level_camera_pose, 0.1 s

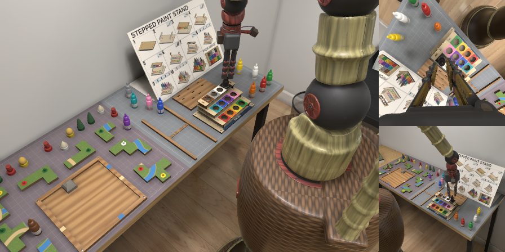R 144 778 1042, 0 100 0, 5 0 -100, 26. Base. Camera 1722, 0 72 69, 100 0 0
R536695511500600500505500400026 B500500500

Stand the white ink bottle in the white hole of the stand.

R539691513500600500505500400031
